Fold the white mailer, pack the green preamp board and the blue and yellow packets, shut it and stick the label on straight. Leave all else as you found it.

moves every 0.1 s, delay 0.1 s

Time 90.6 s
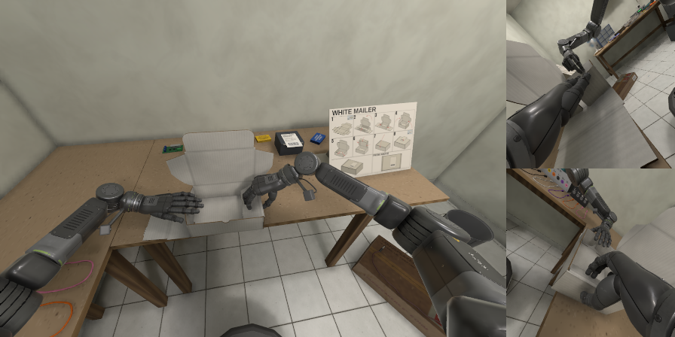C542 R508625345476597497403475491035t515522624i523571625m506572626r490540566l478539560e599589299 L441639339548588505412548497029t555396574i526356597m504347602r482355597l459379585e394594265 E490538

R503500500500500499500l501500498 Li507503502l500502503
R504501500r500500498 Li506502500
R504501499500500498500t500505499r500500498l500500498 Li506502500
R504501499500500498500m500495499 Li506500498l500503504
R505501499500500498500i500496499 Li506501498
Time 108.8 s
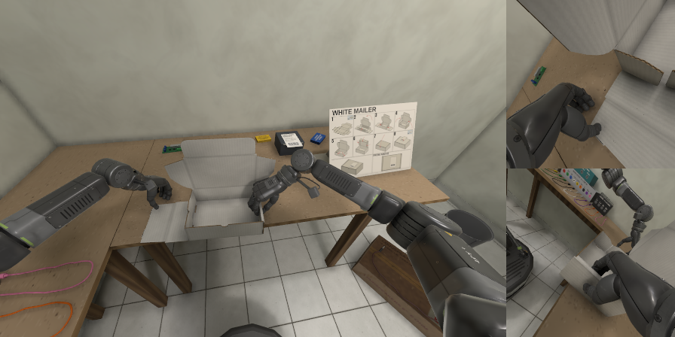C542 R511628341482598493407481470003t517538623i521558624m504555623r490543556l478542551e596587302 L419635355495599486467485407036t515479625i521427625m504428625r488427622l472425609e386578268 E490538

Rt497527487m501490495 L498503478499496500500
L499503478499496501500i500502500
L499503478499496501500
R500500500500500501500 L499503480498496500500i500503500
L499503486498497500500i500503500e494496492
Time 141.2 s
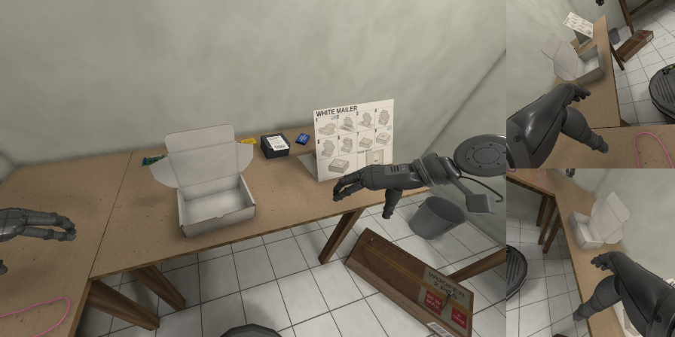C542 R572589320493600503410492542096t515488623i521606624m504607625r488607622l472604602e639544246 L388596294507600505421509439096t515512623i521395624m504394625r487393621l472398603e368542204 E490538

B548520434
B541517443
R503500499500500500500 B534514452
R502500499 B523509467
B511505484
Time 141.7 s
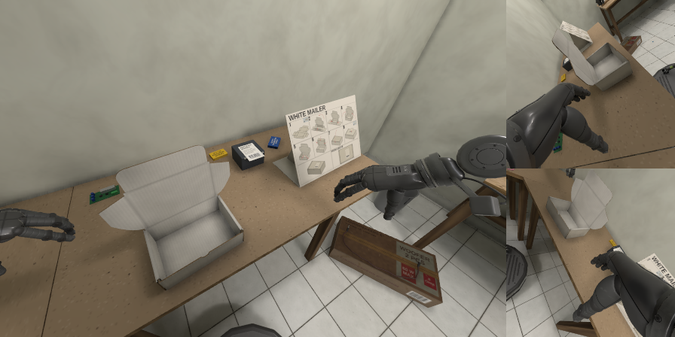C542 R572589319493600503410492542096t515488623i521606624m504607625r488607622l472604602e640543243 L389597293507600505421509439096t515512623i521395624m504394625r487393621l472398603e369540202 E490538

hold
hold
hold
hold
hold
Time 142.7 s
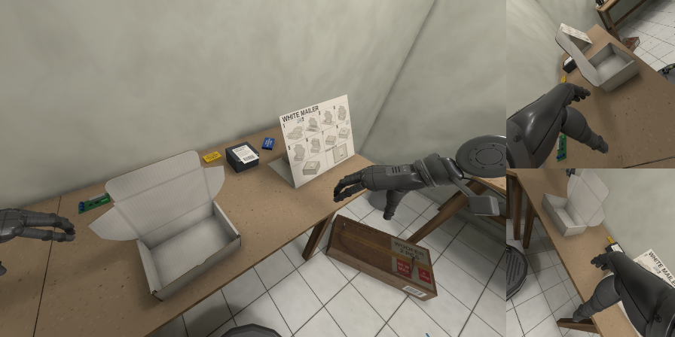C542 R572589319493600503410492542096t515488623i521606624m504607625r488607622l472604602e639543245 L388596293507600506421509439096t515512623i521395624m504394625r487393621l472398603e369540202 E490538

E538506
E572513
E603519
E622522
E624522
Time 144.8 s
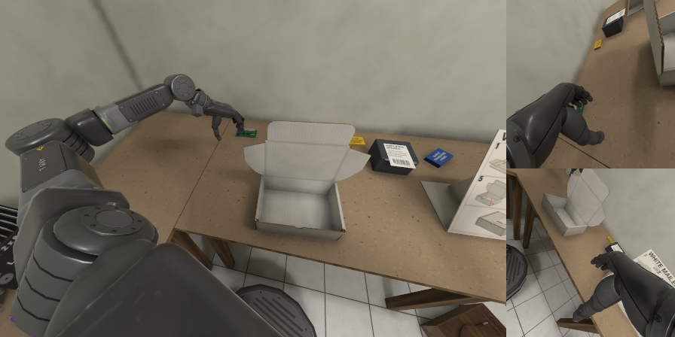C550 R616587245497600507466492594096t515488623i521606624m504607625r488607622l472604602e611541145 L479603387506600500412505453064t515493624i521414626m504413625r488413622l473418609e399557320 E535546

L524516561500462502500t500496500i500504500m500505500r500505500l500502500
L524516561500463503500t500497500i500504500m500504500r500504500e555523530
L524516562500463503500t500496500
L523515561500463502500i500503500
L521515556500465502500t500499500i500501500
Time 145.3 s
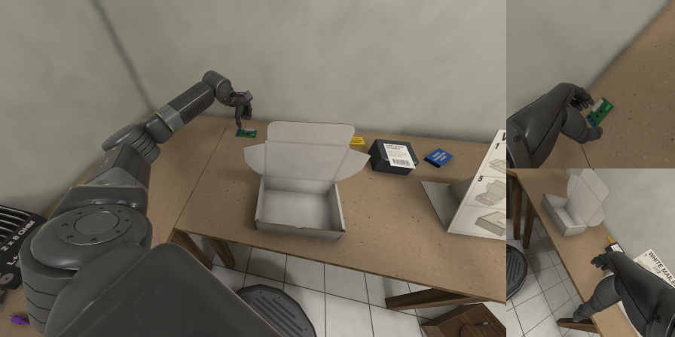C550 R616587245497600507466492594096t515488623i521606624m504607625r488607622l472604602e610541145 L490611417502600500458500409047t515485624i521422626m504422625r488422622l472420609e425572335 E535546

L514509538501476502500t500499500
L507503517501489502500
hold
hold
hold
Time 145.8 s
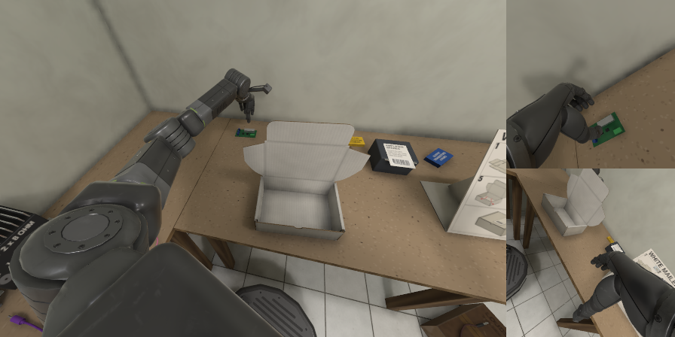C550 R615587245497600507466492594096t515488623i521606624m504607625r488607622l472604602e610541145 L495615430500600500484500401046t515484624i521423626m504423625r488422622l472420609e446573341 E535546

hold
L500513500
L500527499
L499537499500501500500
L499534499
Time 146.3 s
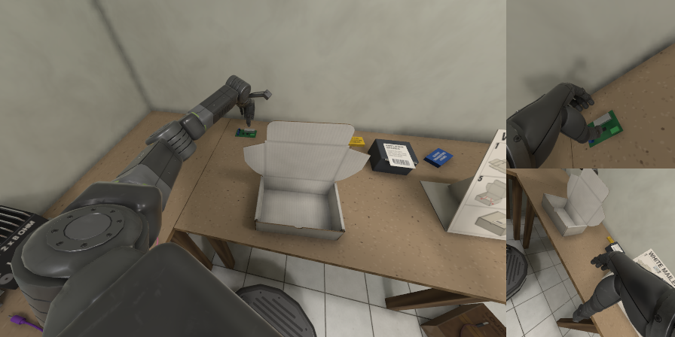C550 R616587245497600507466492594096t515488623i521606624m504607625r488607622l472604602e610541145 L495622430500600500484500401046t515484624i521423626m504423625r488422622l472420609e447575341 E535546

L499521499
L500508499
hold
L500499500
hold
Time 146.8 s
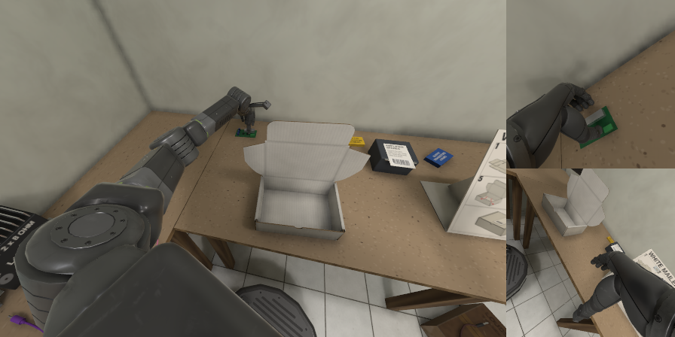C550 R616587245497600507466492594096t515488623i521606624m504607625r488607622l472604602e610541145 L495629430500600500483500401046t515484624i521423626m504423625r488422622l472420609e448579340 E535546

hold
L499507500t500495500i500506500m500505500r500505500l500504500
L499513499
L499512499i500506500m500505500r500505500l500504500
Lt500496500i500506500m500505500r500505500l500505500
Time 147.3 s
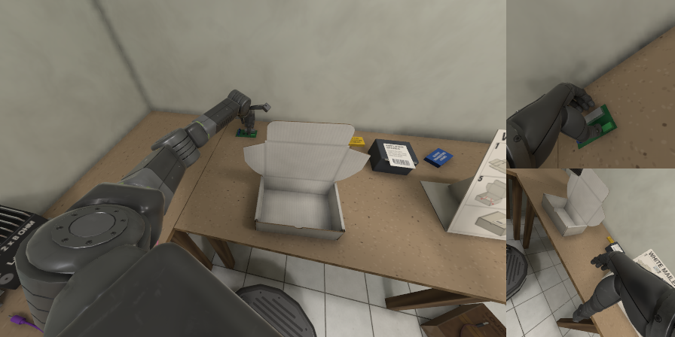C550 R616587245497600507466492594096t515488623i521606624m504607625r488607622l472604602e610541145 L495633430500600500483500401037t515480624i521428626m504427625r488427622l472424609e448580339 E535546

Lt500496500i500506500m500505500r500505500l500505500
Lt500496500i500507500m500505500r500505500l500505500
Lt500495500i500507500m500505500r500505500l500505500
Lt500495500i500507500m500505500r500505500l500505500
Lt500495500i500501499m500505500r500505500l500505500
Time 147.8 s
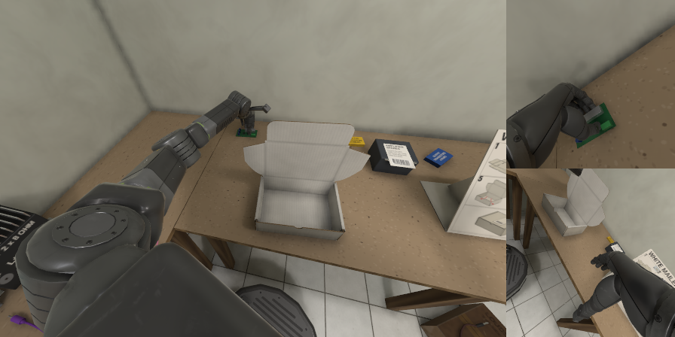C550 R616587245497600507466492594096t515488623i521606624m504607625r488607622l472604602e610541145 L495633430500600500483500401024t515475625i521437626m504435625r488434622l472432609e449580339 E535546

Lt500495500m500505500r500505500l500505500
Lt500494500m500505500r500505500l500506500
Lt500494500m500501500r500505500l500506500
L500500500t499494499r500506500l500506500
Lt499498499m500502499r500501500l500503500
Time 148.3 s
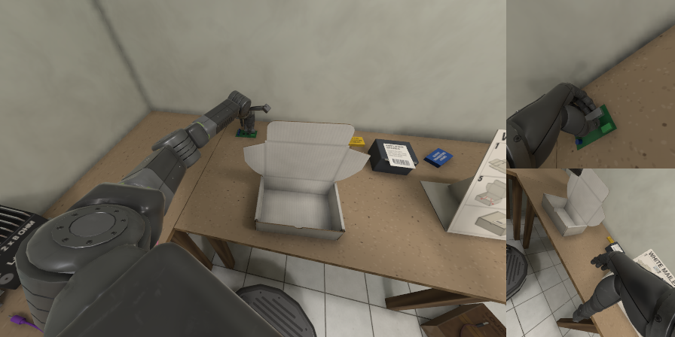C550 R616587245497600507466492594096t515488623i521606624m504607625r488607622l472604602e610541145 L495633430500600500483500401015t516469625i521437625m504439626r487441622l472440609e449580339 E535546

Lt500492498i500503500m500504499r500503499
Lt501486495i500506498m500505498r501504498
Lt501487496
L499487498
L499465495500501500500t499489497r500502499
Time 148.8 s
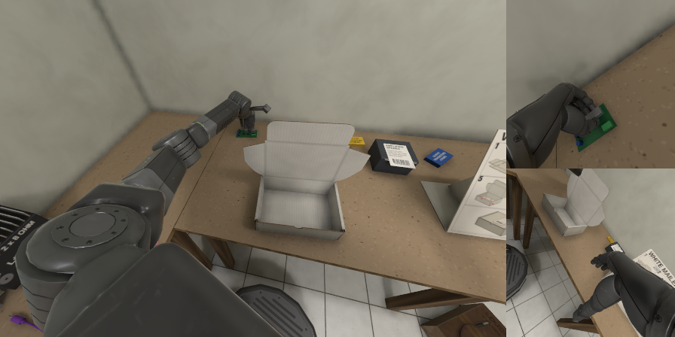C550 R616587245497600507466492594096t515488623i521606624m504607625r488607622l472604602e610541145 L495633430500600500483500401011t517466624i521439625m504441625r488442622l472443609e449580339 E535546

L496448485501505500500e470484501
L493446469500511500500t498488496e455483495
L489450455500516500500t498487496i499505499m501505499
L488452448499518499500t498485495i499506498m501505498
L488453447499518500500t499484495i499507498
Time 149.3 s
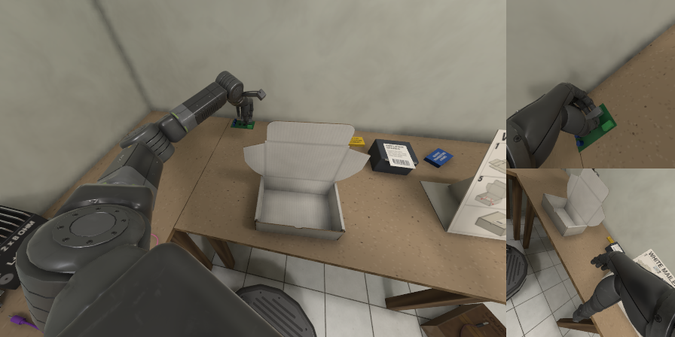C550 R616587245497600507466492594096t515488623i521606624m504607625r488607622l472604602e610541145 L492610417500600501468501405011t517466624i521439625m504441625r487442622l472443609e433574338 E535546

L489454447499518500500m500506498
L490454447499518500500i500507498
L489454447499518500500
L489453447499519500500
L489454448499519500500
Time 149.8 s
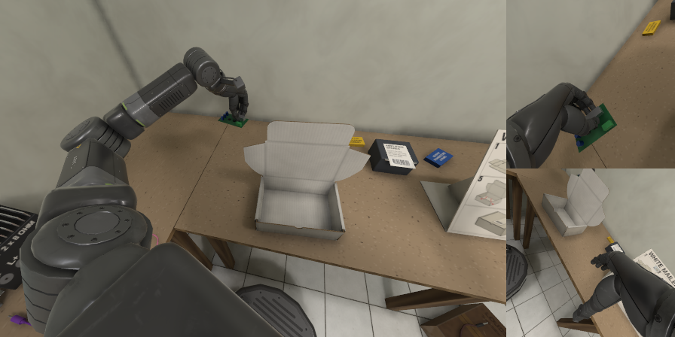C550 R616587245497600507466492594096t515488623i521606624m504607625r488607622l472604602e610541145 L486587391500600501441501419011t517466624i521439625m504441626r487442622l472443609e412564330 E535546

L490454448499519500500t498484494m501507497
L490454448499519500500
L492457446499521500500
L496462442499524500500
L503473439499529500500
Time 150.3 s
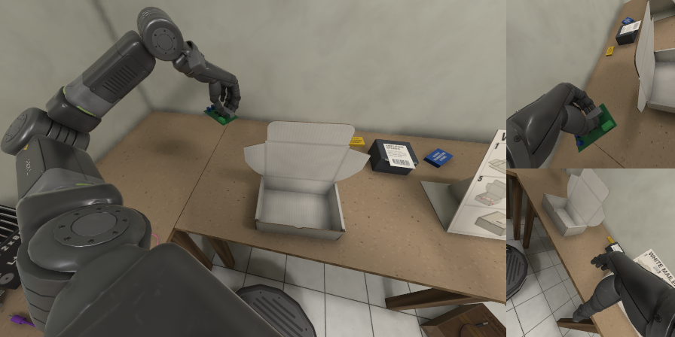C549 R616587245497600507466492594096t515488623i521606624m504607625r488607622l472604602e611541145 L482566364500600501418500443011t517466624i521439625m505441626r487442622l472443609e400552321 E535546

L510487438498534500500
L518502439498536500500
L525514443499536499500t497484494
L531526450499531499500
L535538458499524499500e519518518
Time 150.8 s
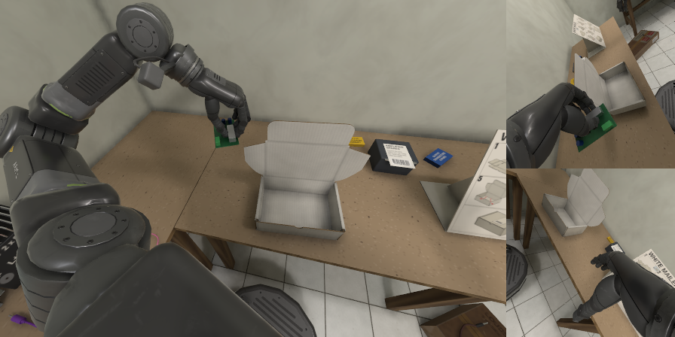C549 R616587245497600507466492594096t515488623i521606624m504607625r488607622l472604602e611541146 L489565334500600501400500497011t516466624i521439625m505441626r487442622l472443609e397550319 E535546

L537547468499515500500e520522519
L538551477
L538554483499502499500
L538556486
L538556487
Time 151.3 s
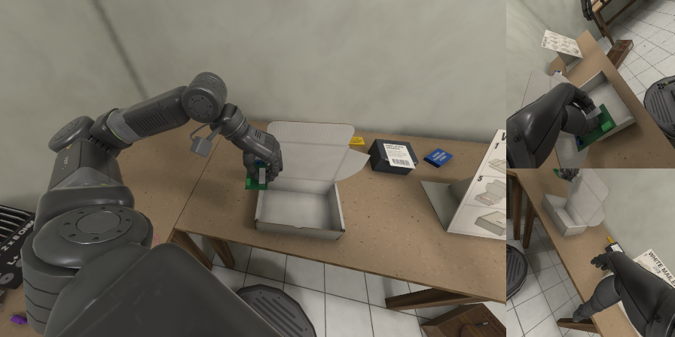C549 R616587245497600507466492594096t515488623i521606624m504607625r488607622l472604602e610541145 L507590320500600500401500516011t516466624i521439625m505441626r487442622l472443609e408562328 E535546

L538556487
L530544489
L516523494
hold
hold
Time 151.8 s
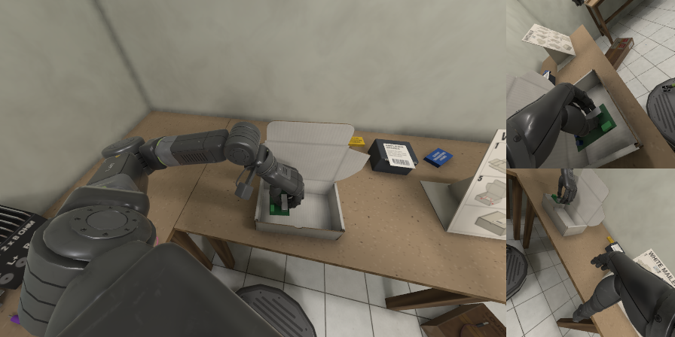C549 R615587245497600507466492594096t515488623i521606624m504607625r488607622l472604602e610541145 L520610315500600500401500516011t516466624i521439625m505441626r487442622l472443609e422578332 E535546

L499500501500499500500t496490497i500504499m500506498r500501500
hold
Lm500506497
Lt497489496r501503499
hold
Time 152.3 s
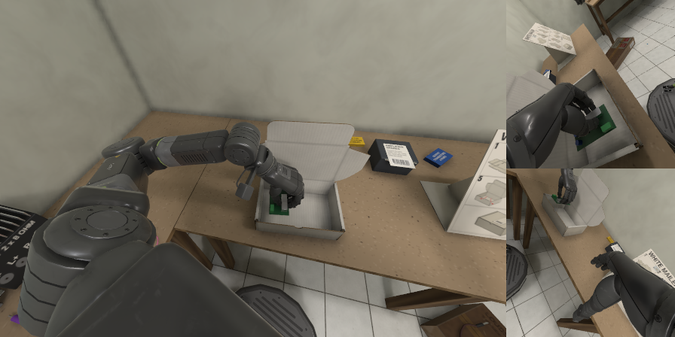C549 R616587245497600507466492594096t515488623i521606624m504607625r488607622l472604602e610541145 L520610315500600500401500515011t515467624i521439625m504441625r487441622l472443609e422578332 E535546

L500499501
L500499502
hold
hold
hold
L500518501
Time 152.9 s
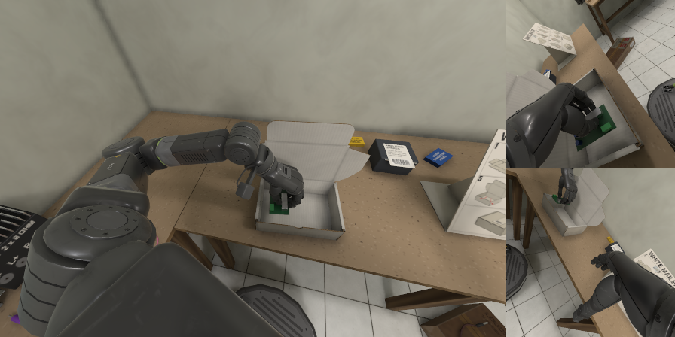C549 R616587245497600507466492594096t515488623i521606624m504607625r488607622l472604602e610541145 L521610316500600500401500515011t515467624i521440625m504441625r488442622l472443609e422578332 E535546

L500536501
L500547501
L500544501t498487496i500504499r500502499
L500535500t498485495i500505498m500506497
L500524500t498483494i500506498m500507497
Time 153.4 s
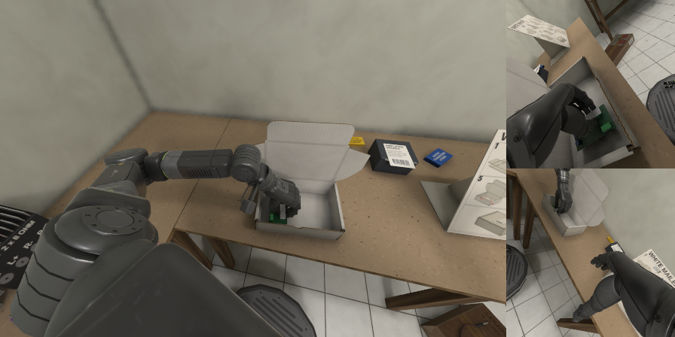C549 R616587245497600507466492594096t515488623i521606624m504607625r488607622l472604602e610541145 L521628316500600500401500515011t515467624i521440625m504441625r488442622l472443609e420584328 E535546

L499512501
Lt498488497i500503500m500505498r500501500
hold
Li500503499
Lt498489496m501506497r500502499
Lt499494498i500502499m500503499r500501500
Lt500501500i500500501m500501500r501500500
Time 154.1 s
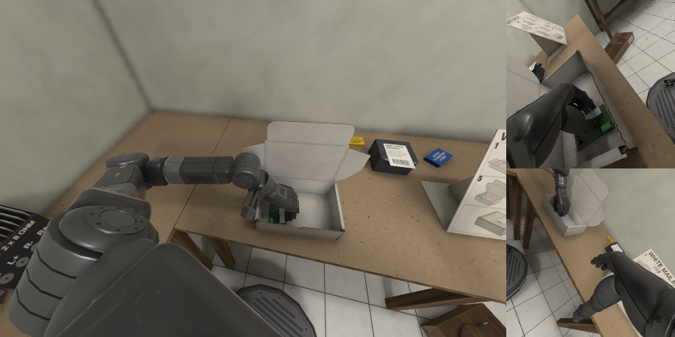C549 R616587245497600507466492594096t515488623i521606624m504607625r488607622l472604602e610541145 L521632316500600500401500515011t515466624i521439625m504441625r487441622l472443609e420586327 E535546

Li500499500m500499500r500499500l500499500
Lt500501500i500498500m500498500r500498500l500498500
Lt500501500i500497500m500497500r500497500l500497500
Lt500503500i500497500m500497500r500497500l500496500
Lt500508500i500492500m500492500r500491500l500489500
Lt500508500i500494500m500492500r500491499l501490500
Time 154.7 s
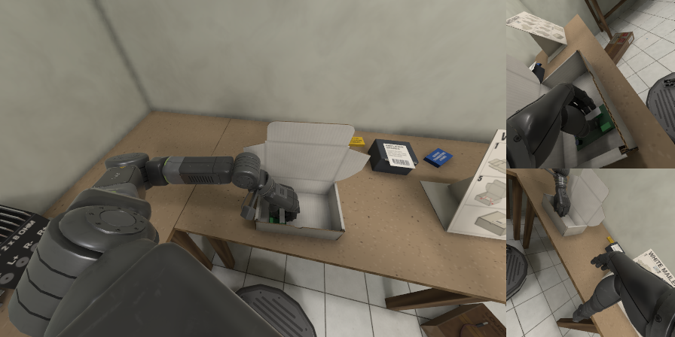C549 R616587245497600507466492594096t515488623i521606624m504607625r488607622l472604602e610541145 L521632316500600500401500515018t515469625i521436625m503437626r488438622l472439609e420586327 E535546

Ll501491500
Lt500502500
hold
Lm501500500
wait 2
L500493500
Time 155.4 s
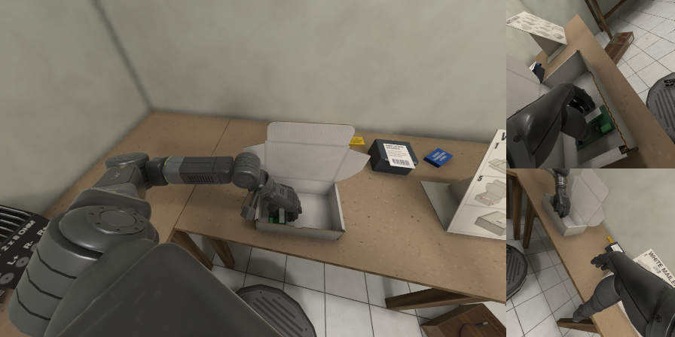C549 R616587245497600507466492594096t515488623i521606624m504607625r488607622l472604602e610541145 L521632316500600500401500515032t515477625i521430625m504429626r488429621l473428609e420586327 E535546

L500480501
L500465501
L500453501
L492449503501501500500
L478453508502502500500
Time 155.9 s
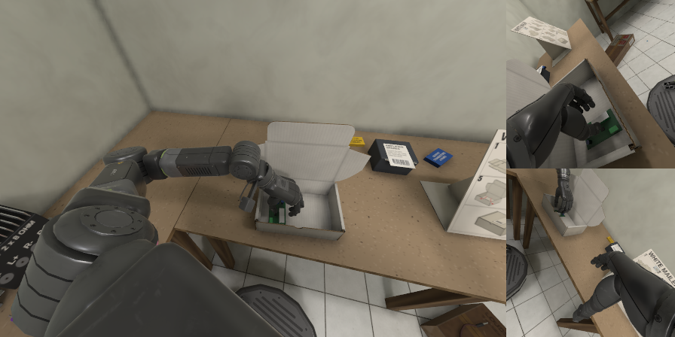C549 R616587245497600507466492594096t515488623i521606624m504607625r488607622l472604602e610541145 L521620316500600500401500515032t515477625i521430625m504429626r488429621l473428609e421582329 E535546

L461465514502503499500
L447480519503504499500
L439488519504504499500
L437488516504503500500
L437485512503502500500e456414443
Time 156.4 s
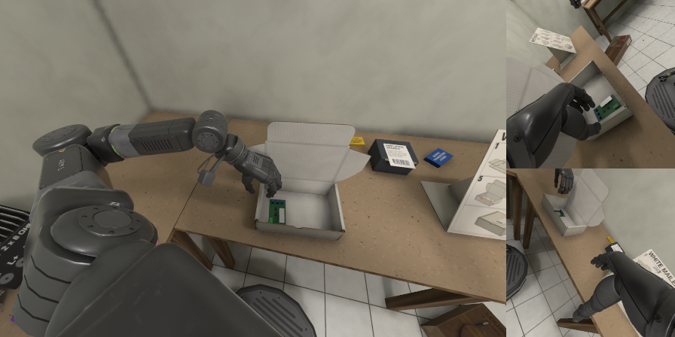C550 R616587245497600507466492594096t515488623i521606624m504607625r488607622l472604602e610541145 L501605323502600505402501520032t515477625i521430625m504429626r488429621l473428609e400559321 E535546

L437482509503500500500e468422435
L436479506503499499500e476440429
L436479503503499500500
L436480500504499500500
L436483497504499500500
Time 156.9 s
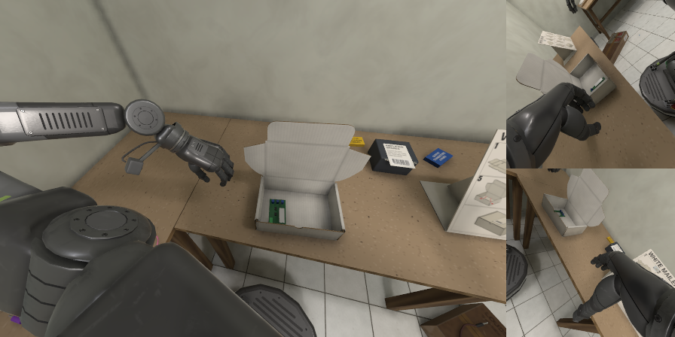C549 R616587245497600507466492594096t515488623i521606624m504607625r488607622l472604602e611541146 L469596327503599512402500520032t515477625i521430625m504429626r488429621l473428609e384525289 E535546

L436486492504500500500
L435489487505501500500
L450494486504501500500e499513446
L473497492502501500500
hold
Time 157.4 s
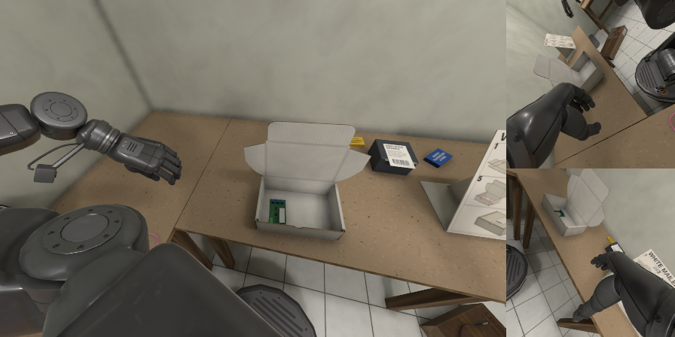C549 R616587246497600507466492594096t515488623i521606624m504607625r488607622l472604602e611541146 L439589323505598521402501519032t515477625i521430625m504429626r488429621l473428609e381525255 E535546

hold
hold
hold
L500500500 B502495498
B506487496
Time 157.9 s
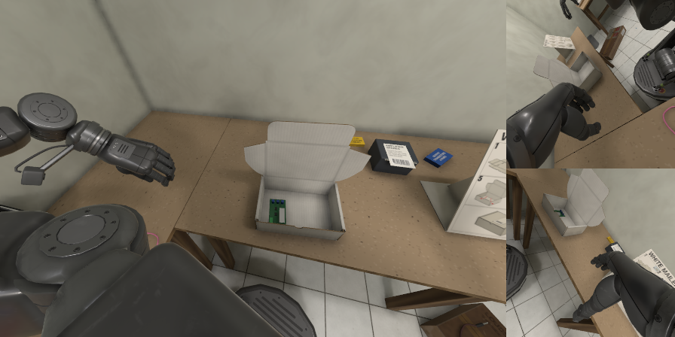C549 R616587246497600507466492594096t515488623i521606624m504607625r488607622l472604602e611541146 L437589322505598521402501520032t515477625i521430625m504429626r488429621l473428609e381526253 E535546

B510477493
B513467490
B517458487
B520452485
B522447483
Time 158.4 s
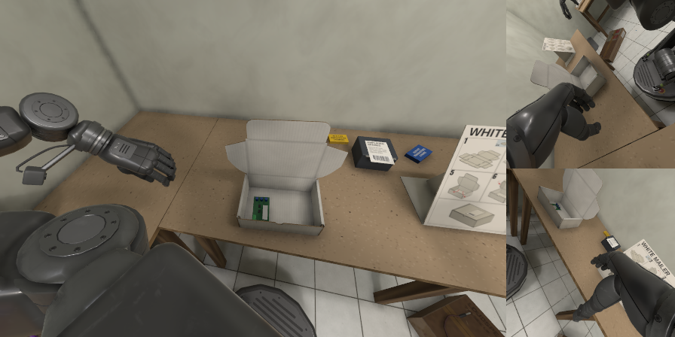C550 R617587245497600507466492594096t515488623i521606624m504607625r488607622l472604602e612541146 L438589322505598521402501520032t515477625i521430625m504429626r488429621l473428609e382526253 E535546

B523442481
B525439480
B525438480
B525437481
B525438481
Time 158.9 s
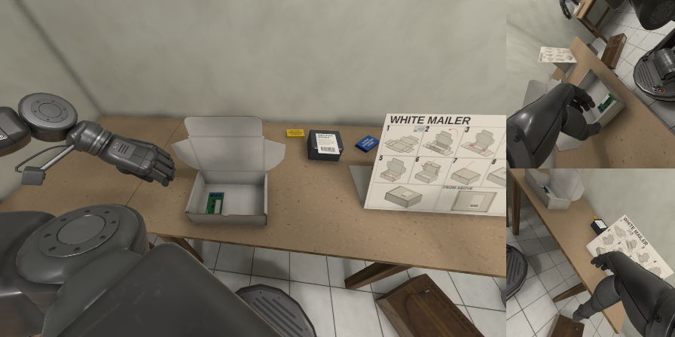C549 R616587246497600507466492594096t515488623i521606624m504607625r488607622l472604602e611541146 L437589322505598521402500520032t515477625i521430625m504429626r488429621l473428609e381526253 E535546

B524441481
B522446483
B520452485
B517460487
B513468489
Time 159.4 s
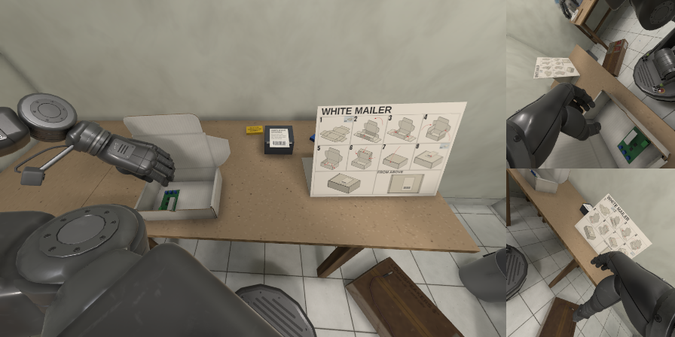C549 R615587246497600507466492594096t515488623i521606624m504607625r488607622l472604602e610541146 L436589322504598521402500520032t515477625i521430625m504429626r488429621l473428609e380526253 E535546

B510475492
B506485495
B503494497
B504498490
B510497476
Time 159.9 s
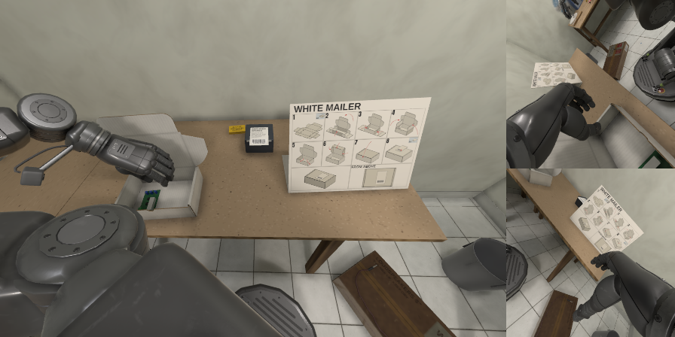C549 R615587246497600507466492594096t515488623i521606624m504607625r488607622l472604602e610541146 L436589323504598521402500520032t515477625i521430625m504429626r488429621l473428609e379526254 E535546

B516493459
B522489447
B526487437
B528486432
B528486430
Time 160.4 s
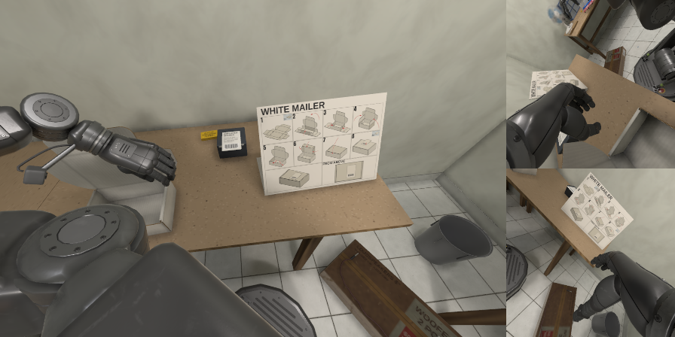C549 R616587246497600507466492594096t515488623i521606624m504607625r488607622l472604602e612541146 L437589323505598521402500520032t515477625i521430625m504429626r488429621l473428609e381526254 E535546

B526487434
B523489440
B519490450
B514493465
B508497482
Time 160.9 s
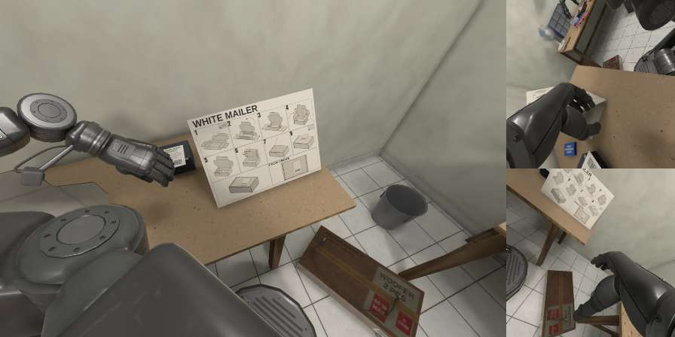C550 R616587245497600507466492594096t515488623i521606624m504607625r488607622l472604602e610541145 L437589322505598521402500520032t515477625i521430625m504429626r488429621l473428609e380526253 E535546

hold
hold
hold
hold
hold
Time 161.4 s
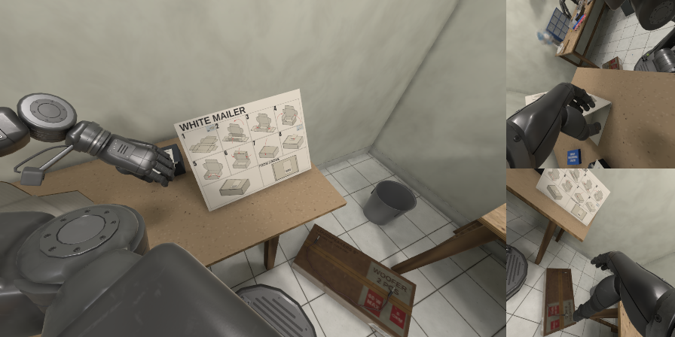C549 R616587245497600507466492594096t515488623i521606624m504607625r488607622l472604602e611541146 L437589322505598521402500520032t515477625i521430625m504429626r488429621l473428609e381526253 E535546

hold
hold
hold
hold
L487503523501502500500t500505500i500495500m500496500r500495500l500495500
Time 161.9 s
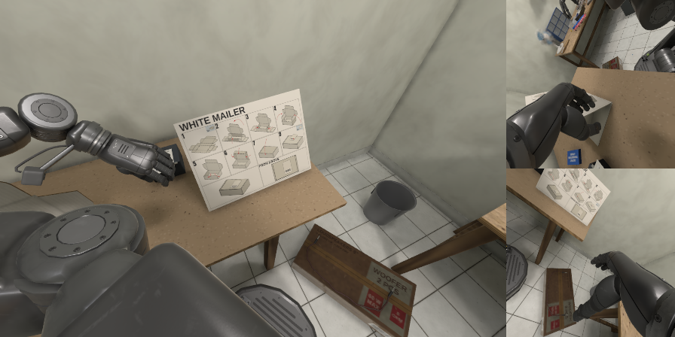C549 R616587246497600507466492594096t515488623i521606624m504607625r488607622l472604602e611541146 L437589322505598521402500520032t515477625i521430625m504429626r488429621l473428609e381526253 E535546

L473506545502504499500t500510500i500489500m500490500r500490500l500489500
L465508558503505499500t500515500i500485500m500485500r500486500l500485500
L465508558503504499500t500517500i500483500m500483500r500484500l500488499
L469508559503504500500t500518500i500483500m500483500r500483500l500489497
L476509560503505500500t500514500i500487500m500487500r500487500l500491496
